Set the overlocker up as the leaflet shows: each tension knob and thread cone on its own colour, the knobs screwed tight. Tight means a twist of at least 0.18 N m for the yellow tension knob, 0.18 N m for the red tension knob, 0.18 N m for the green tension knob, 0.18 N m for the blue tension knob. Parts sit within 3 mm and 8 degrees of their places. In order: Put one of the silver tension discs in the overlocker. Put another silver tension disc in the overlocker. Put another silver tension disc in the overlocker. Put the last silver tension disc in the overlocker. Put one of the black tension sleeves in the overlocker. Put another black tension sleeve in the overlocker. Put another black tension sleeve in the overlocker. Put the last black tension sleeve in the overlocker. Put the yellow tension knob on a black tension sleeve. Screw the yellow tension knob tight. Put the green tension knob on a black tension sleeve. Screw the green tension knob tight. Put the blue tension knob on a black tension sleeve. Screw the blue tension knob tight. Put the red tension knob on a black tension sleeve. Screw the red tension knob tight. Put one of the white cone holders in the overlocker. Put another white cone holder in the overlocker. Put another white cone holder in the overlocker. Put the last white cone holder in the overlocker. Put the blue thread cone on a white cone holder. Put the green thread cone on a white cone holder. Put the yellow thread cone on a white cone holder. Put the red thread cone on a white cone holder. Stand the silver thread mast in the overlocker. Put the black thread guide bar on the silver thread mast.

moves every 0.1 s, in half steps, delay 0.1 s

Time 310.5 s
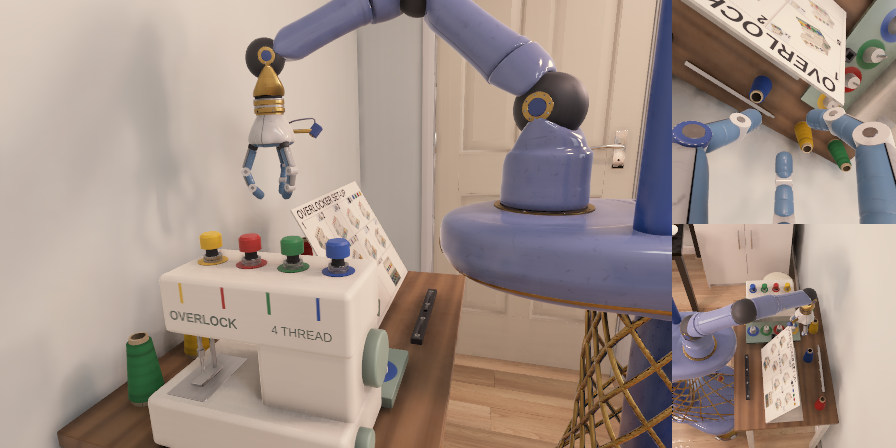C513 R471535461501600500473500404048t500468647i528516647m472516647e545444471

R467594542501494502500e460566526
R476602529501494502500e464564520
R485604518501492504500e467562515
R489602512501492504500e475558512
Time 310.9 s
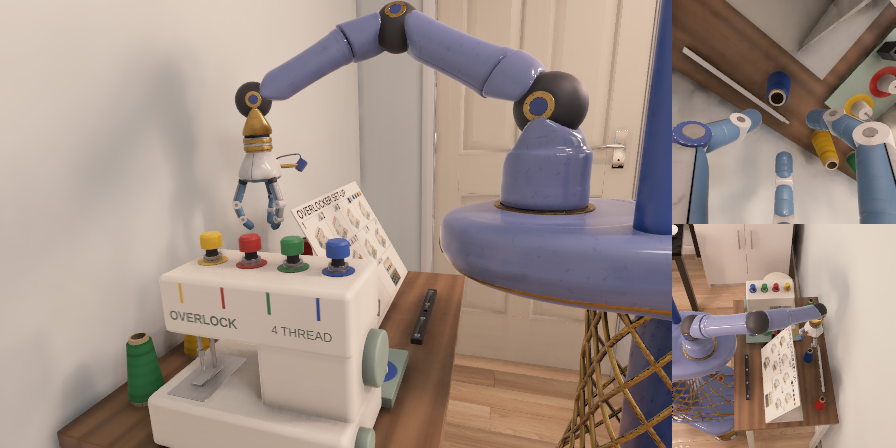C513 R465555469501600499478499402048t500468647i528516647m472516647e537459476

R496586506
R498566501503498501500
R500536500503498501500
R500512500
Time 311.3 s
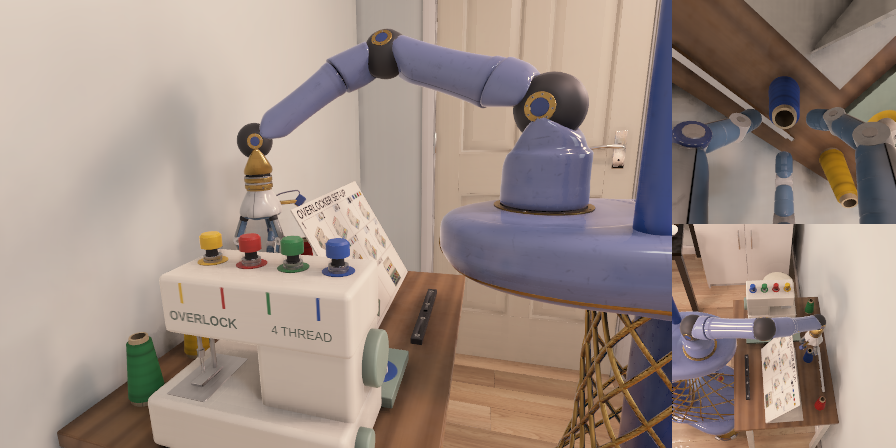C513 R464572471501600500482500402048t500468647i528516647m472516647e533467477

hold
hold
R502512499
R504524499
